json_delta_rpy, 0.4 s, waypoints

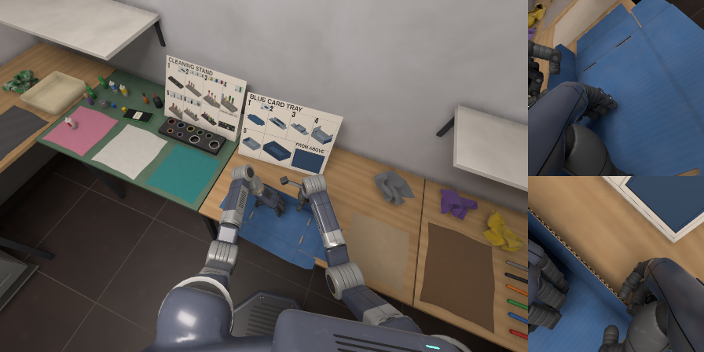R 544 19 60, -37 3 -93, 93 -7 -37, 20, tips 17 22 106, 17 71 107, 6 44 75, -10 40 66, -22 39 60. L 509 143 16, 1 -2 -100, 14 99 -2, 91, tips 15 6 124, 21 -99 126, 4 -100 125, -12 -100 122, -28 -101 104. Base. Camera 97 121 1004, 50 7 -86, 21 -98 5

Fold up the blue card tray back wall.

{"right": {"position": {"x": 8.7, "y": -2.2, "z": -6.0}, "rotation": {"roll": 0.3, "pitch": -0.2, "yaw": 0.6}, "grip": 0.20, "thumb": {"thumb_x": 0.0, "thumb_y": -0.1, "thumb_z": 0.0}, "index": {"index_x": 0.0, "index_y": -0.1, "index_z": 0.9}, "middle": {"middle_x": 0.6, "middle_y": -0.2, "middle_z": -0.9}, "ring": {"ring_x": 0.1, "ring_y": 0.1, "ring_z": -0.6}, "little": {"little_x": 0.2, "little_y": 0.0, "little_z": 0.1}}, "left": {"position": {"x": -0.1, "y": -0.1, "z": -11.3}, "rotation": {"roll": 1.2, "pitch": 0.3, "yaw": 0.4}, "grip": 0.93, "thumb": {"thumb_x": -0.8, "thumb_y": -4.1, "thumb_z": 1.1}, "index": {"index_x": -0.1, "index_y": -0.3, "index_z": -0.2}, "middle": {"middle_x": -3.7, "middle_y": -3.2, "middle_z": 1.3}, "ring": {"ring_x": 0.0, "ring_y": -0.2, "ring_z": 0.0}, "little": {"little_x": 0.7, "little_y": 1.1, "little_z": 0.5}}}
